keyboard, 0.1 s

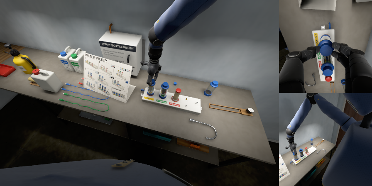R 87 639 594, 0 100 1, 40 -1 91, 34, tips 0 -27 175, 15 29 178, -15 29 178. Base. Camera 824, 0 80 61, 100 0 0

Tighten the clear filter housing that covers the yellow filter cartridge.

> e2 x15 thumb 0 1 0 index 0 -1 0 middle 0 -2 0
